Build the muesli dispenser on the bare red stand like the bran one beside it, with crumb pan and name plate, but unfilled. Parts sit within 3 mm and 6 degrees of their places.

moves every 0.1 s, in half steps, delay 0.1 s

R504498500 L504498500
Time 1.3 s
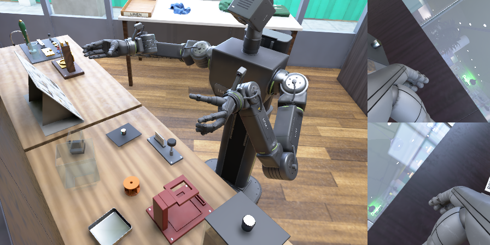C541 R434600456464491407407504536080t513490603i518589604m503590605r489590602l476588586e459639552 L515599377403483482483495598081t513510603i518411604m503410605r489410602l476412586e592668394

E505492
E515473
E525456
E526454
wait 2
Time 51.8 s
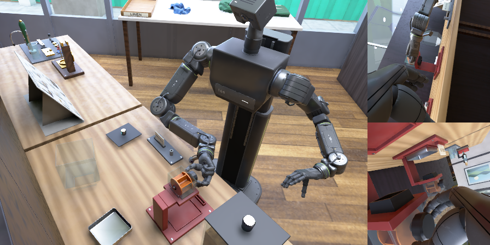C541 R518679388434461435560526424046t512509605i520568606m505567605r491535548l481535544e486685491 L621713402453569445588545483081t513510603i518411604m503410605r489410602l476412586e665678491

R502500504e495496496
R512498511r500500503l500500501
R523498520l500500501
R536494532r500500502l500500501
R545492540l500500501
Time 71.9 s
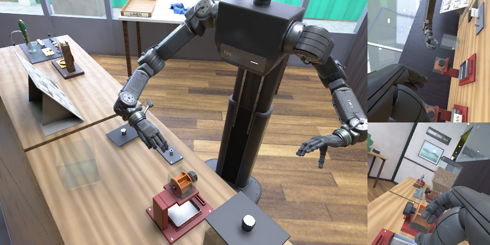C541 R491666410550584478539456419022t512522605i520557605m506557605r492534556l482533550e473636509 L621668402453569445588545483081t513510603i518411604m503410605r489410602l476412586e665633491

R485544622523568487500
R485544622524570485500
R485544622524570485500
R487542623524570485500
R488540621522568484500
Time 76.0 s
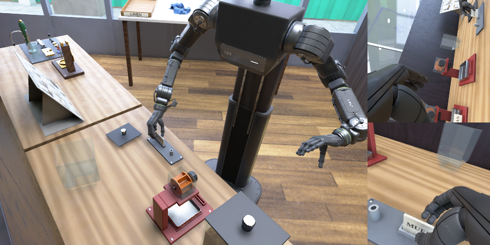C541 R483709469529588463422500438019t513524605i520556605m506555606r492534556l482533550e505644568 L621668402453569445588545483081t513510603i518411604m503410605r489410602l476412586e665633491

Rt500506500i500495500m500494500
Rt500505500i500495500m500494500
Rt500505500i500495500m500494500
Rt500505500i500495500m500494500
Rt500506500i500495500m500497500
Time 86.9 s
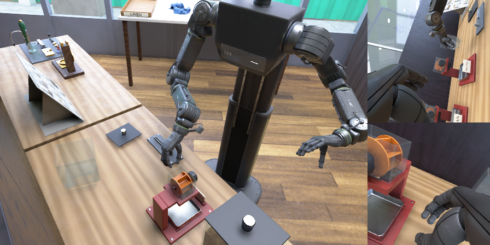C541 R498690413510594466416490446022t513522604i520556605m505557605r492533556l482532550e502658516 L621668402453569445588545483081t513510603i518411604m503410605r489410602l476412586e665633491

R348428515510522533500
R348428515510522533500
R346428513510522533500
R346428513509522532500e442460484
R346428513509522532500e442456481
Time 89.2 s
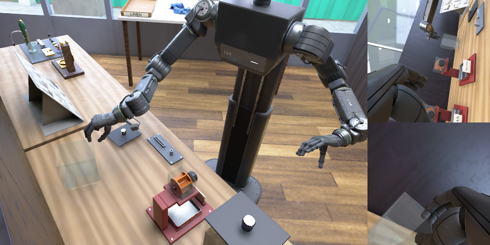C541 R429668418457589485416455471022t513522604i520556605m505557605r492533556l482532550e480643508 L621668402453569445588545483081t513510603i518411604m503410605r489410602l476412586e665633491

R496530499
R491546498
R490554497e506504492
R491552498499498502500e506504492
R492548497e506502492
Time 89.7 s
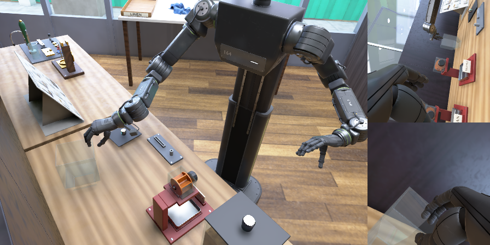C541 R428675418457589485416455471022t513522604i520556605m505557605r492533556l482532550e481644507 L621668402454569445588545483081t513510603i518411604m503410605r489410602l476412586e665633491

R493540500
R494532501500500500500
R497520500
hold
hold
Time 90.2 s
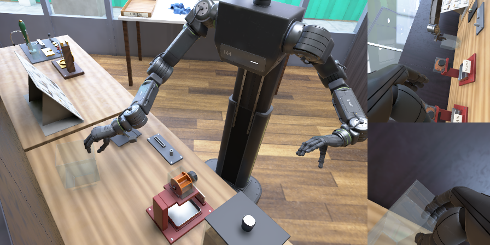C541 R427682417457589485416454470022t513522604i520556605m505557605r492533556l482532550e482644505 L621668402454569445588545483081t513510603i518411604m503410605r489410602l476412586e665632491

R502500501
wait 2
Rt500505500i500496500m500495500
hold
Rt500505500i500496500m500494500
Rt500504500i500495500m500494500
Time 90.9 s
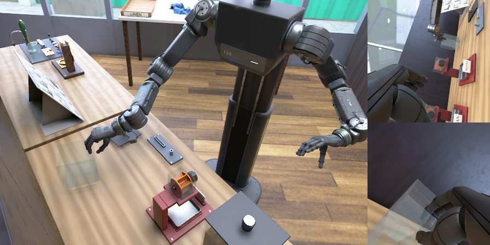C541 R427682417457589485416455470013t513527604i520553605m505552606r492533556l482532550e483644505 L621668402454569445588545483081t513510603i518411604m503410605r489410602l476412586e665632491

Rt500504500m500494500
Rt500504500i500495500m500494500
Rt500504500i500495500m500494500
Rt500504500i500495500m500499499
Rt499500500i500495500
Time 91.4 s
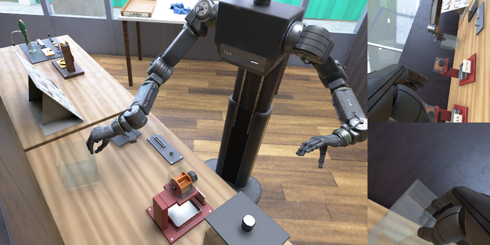C541 R427682417457589485416455470002t513531605i520547606m506545606r492533556l482532550e483644505 L621668402454569445588545483081t513510603i518411604m503410605r489410602l476412586e665632491

Rt501512495i498494497m499492496r500501499l501500499
Rt503525488i497488494m499486493r500500498l501500498
Rt505534480i496485491m498483490r500500497
Ri497486493m499483490l501500498
Rt505531482m500483489r500500498l501500498
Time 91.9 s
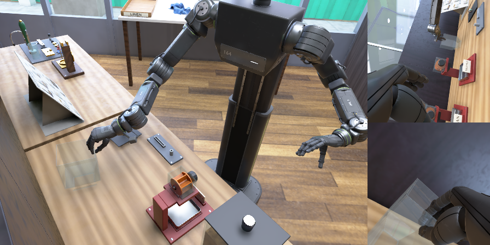C541 R427682417457589485416455470000t512534603i519544604m504544605r492533553l482532548e483644505 L620668402454569445588545483081t513510603i518411604m503410605r489410602l476412586e665632491

Rt505530483r500500498
Ri501485492m498482489r500500498l500500498
hold
Rm499484490r500500498l500500498
hold
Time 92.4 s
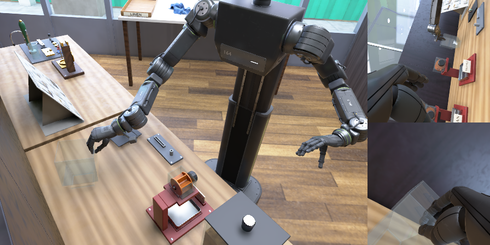C541 R427682417457589485416455470000t513534604i519544604m505543605r492533550l482533545e483644505 L620668402454569445588545483081t513510603i518411604m503410605r489410602l476412586e665632491

Ri497486493m498483489r500501498l501499501
hold
hold
hold
Ri496486493
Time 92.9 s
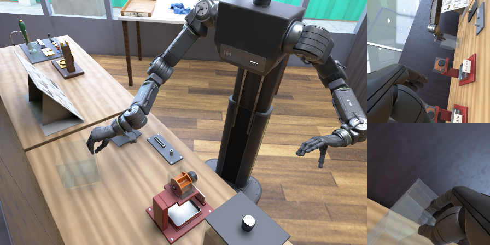C541 R427682417457589485416455470000t513534604i521544604m506543605r492534549l483532546e483644505 L620668402454569445588545483081t513510603i518411604m503410605r489410602l476412586e665632491

hold
hold
hold
hold
hold
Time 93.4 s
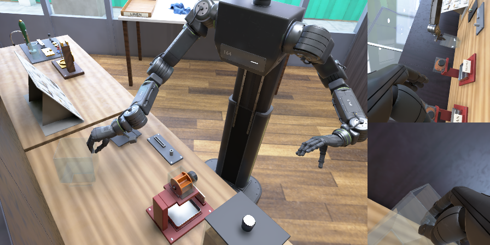C541 R427682417457589485416455470000t513534604i516545605m505542605r492534549l483532546e483644505 L621668402454569445588545483081t513510603i518411604m503410605r489410602l476412586e665632491

R500488503
R500478503
R500464503
R500456503
R503454502500500503500
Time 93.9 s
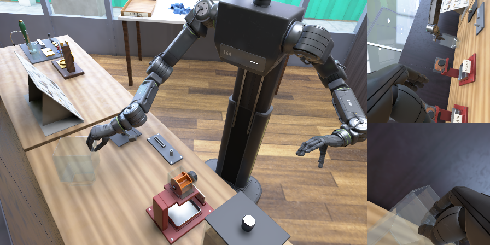C541 R427678417458589485416455470000t514534604i516545605m505542605r492534549l483532546e482644506 L620668402454569445588545483081t513510603i518411604m503410605r489410602l476412586e665632491

R502458501
R502470501
hold
hold
hold
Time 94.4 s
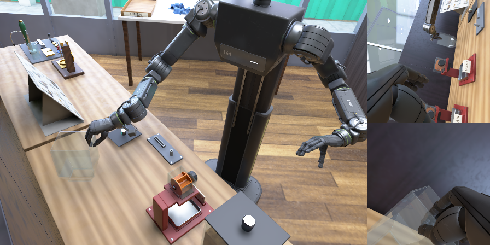C541 R427673417457589485416455470000t514534604i516545605m505542605r492534549l483532546e481643506 L620668402454569445588545483081t513510603i518411604m503410605r489410602l476412586e665632491

hold
R505488494500492503500
R507478480502484501500
R511464466505472504500
R515454451506462502500
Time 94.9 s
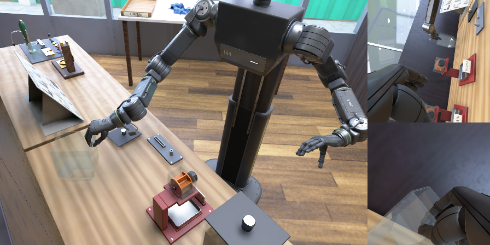C541 R427671415458589483418455464000t514534604i516545605m505542605r492534549l483532546e480642506 L620668402454569445588545483081t513510603i518411604m503410605r489410602l476412586e665632491

R523442440508450503500
R529432432509440504500e460456492
R541428436508432503500e454452500
R551426443506430505500e452448506
R563426457503428502500
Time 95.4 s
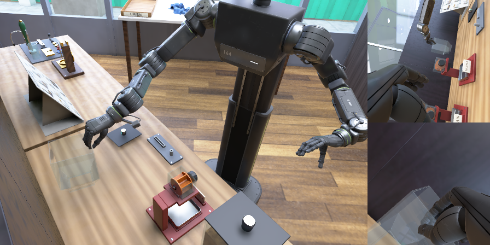C541 R433660402464590474439456434000t514534604i516545605m505542605r492534549l483532546e473634505 L620668402454569445588545483081t513510603i518411604m503410605r489410602l476412586e665633491

R571428466502428501500
R582430472500426500500
R586428473500426500500
R591426474498426499500
R593424473498426499500
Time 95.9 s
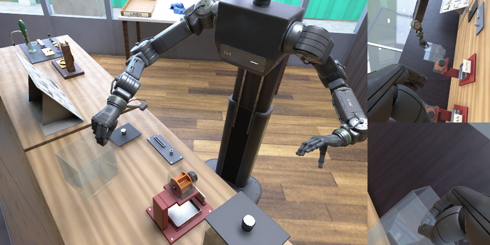C541 R447648395478590463473457414000t514534604i516545605m505542605r492534549l483532546e466626507 L620668402454569445588545483081t513510603i518411604m503410605r489410602l476412586e665633491

R598422474498426499500
R601422476498426499500
R602426482498426499500
R603432490498426499500
R603438500498426499500
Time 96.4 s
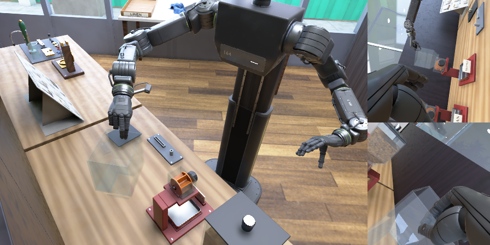C541 R466634390498590457517458411000t514534604i516545605m505542605r492534549l483532546e461613504 L620668402454569445588545483081t513510603i518411604m503410605r489410602l476412586e665633491

R604444509498426499500
R602448515497428498500
R596450516497432498500
R589458515498436499500
R580466513498444499500
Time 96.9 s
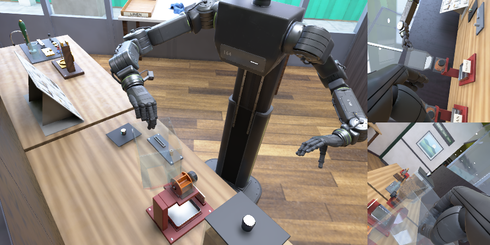C541 R486625392517590461555458428000t514534604i516545605m505542605r492534549l483532546e462610497 L621668402454569445588545483081t513510603i518411604m503410605r489410602l476412586e665633492

R569484512498452499500
R557502511498460499500
R540520508500472497500
R524528505
R509524504
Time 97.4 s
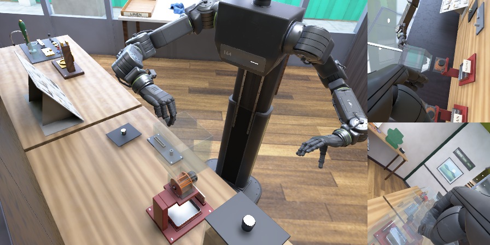C541 R498624393528590467573458446000t514534604i516545605m505542605r492534549l483532546e465611490 L621668402454569445588545483081t513510603i518411604m503410605r489410602l476412586e665633492

hold
R502504504
hold
hold
hold
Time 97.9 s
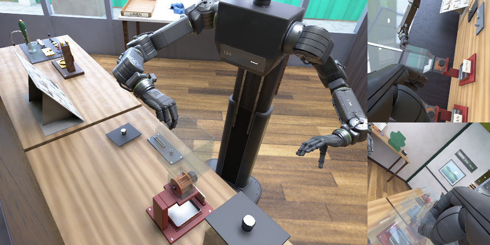C541 R499627393529590468574458448000t514534604i516545605m505542605r492534549l483532546e466613490 L621668402454569445588545483081t513510603i518411604m503410605r489410602l476412586e665633492

R500498503498498499500
R500502503497498500500
R500506503
R500510503498498503500e500500500
R500512503e500500500
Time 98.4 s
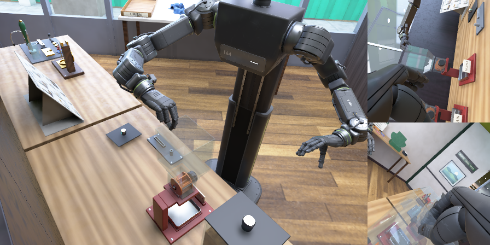C541 R499627393529590468574458448000t514534604i516545605m505542605r492534549l483532546e466613490 L621668402454569445588545483081t513510603i518411604m503410605r489410602l476412586e665633492

R500512503
R500512503497498500500
R500514503
R500512503
R502510504
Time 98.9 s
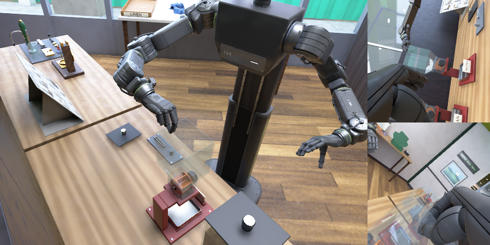C541 R499631393528590467576458450000t514534604i516545605m505542605r492534549l483532546e467614490 L621668402453569445588545483081t513510603i518411604m503410605r489410602l476412586e665632491

R502506504
hold
hold
hold
hold
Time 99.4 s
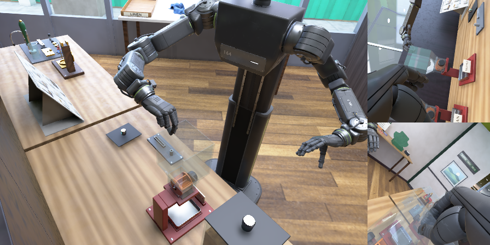C541 R499632393528590467576458450000t514534604i516545605m505542605r492534549l483532546e467615490 L621668402453569445588545483081t513510603i518411604m503410605r489410602l476412586e665632491

hold
hold
R500498503500500500500t501519491i500491496m499490494
Rt500503499i500498499m500498499
Rt500499500i500501500m500501500
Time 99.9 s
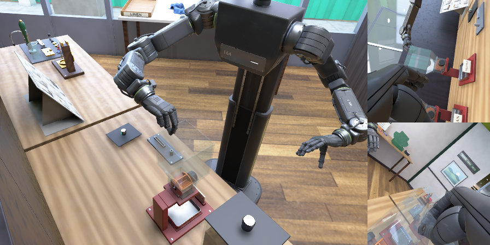C541 R499632393528590467576458450000t514534604i515546605m505542605r492534549l483532546e467615490 L621668402453569445588545483081t513510603i518411604m503410605r489410602l476412586e665632491

Rt500499500i500501500m500501500
R500500503t500499500i500502500m500502500
Rt500498500i500502500m500502500
Rt499493500i500507500m501510500r500500502l500500501
Rt499492500i502506500r500500503l500501502
Rt499495500r500499503l500500502
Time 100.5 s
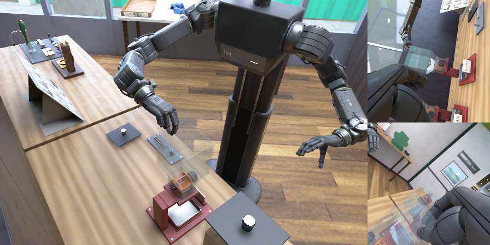C541 R499632393528590467576458450010t514527604i516551605m505550605r492534550l483532546e467615490 L621668402453569445588545483081t513510603i518411604m503410605r489410602l476412586e665632491

Ri503502500m500503500r500499503
R500492503l500500501
R499478504i502500500r500500502
R498458506
R496438509r500500501l500501501
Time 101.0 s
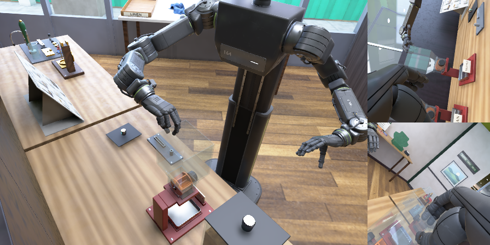C541 R499631393528590467576458450018t513524604i519554605m505554605r492533553l482532548e467615490 L621668402453569445588545483081t513510603i518411604m503410605r489410602l476412586e665632491

R493426512r500500501
R489422514
R488432516l500500501e485464503
R493454512r500501501
hold
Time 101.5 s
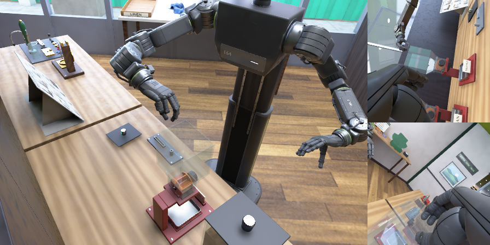C541 R497617395528590467576458450018t513524604i520554605m505555605r492533555l482533550e464608490 L621668402453569445588545483081t513510603i518411604m503410605r489410602l476412586e665633491

R499490504
hold
hold
hold
R492512517502506501500t500495500i500506500m500506500
R485526533504512505500t500489500i500511500m500511500
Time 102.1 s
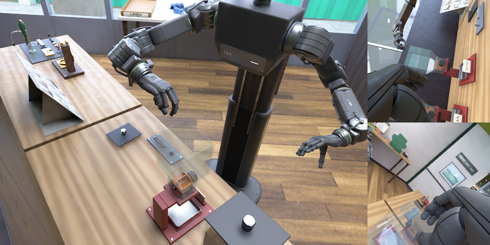C541 R497616396528590467576458450018t513524604i520554605m505555605r492534556l482533550e464607490 L621668402453569445588545483081t513510603i518411604m503410605r489410602l476412586e665633491

R472546554506522509500t500489500i500511500m500511500
R463562572507530513500
R452580589508538516500
R446592604508544519500
R439600612510546520500
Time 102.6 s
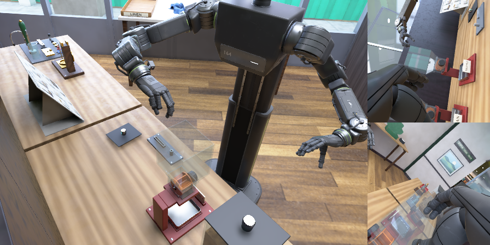C541 R490627407516593467568466435041t513512604i520566605m505567605r492534556l482533550e458610509 L621668402453569445588545483081t513510603i518411604m503410605r489410602l476412586e665633491

R438602614511548521500e488490641
R437604615511550521500
R437606615511550521500
R437606615510550523500
R435606614510550523500
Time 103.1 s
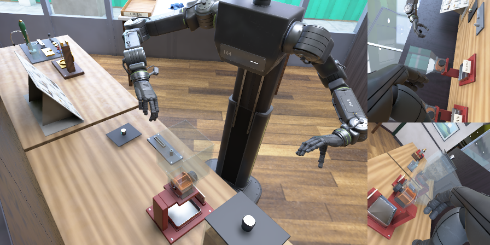C541 R477645427494596472549478416042t513512604i520566605m505567605r492534556l482533550e457609531 L620668402453569445588545483081t513510603i518411604m503410605r489410602l476412586e665632491

R437606613512550524500
R435606611513550523500
R435606611513550523500
R433606610512550524500
R432606612512550524500
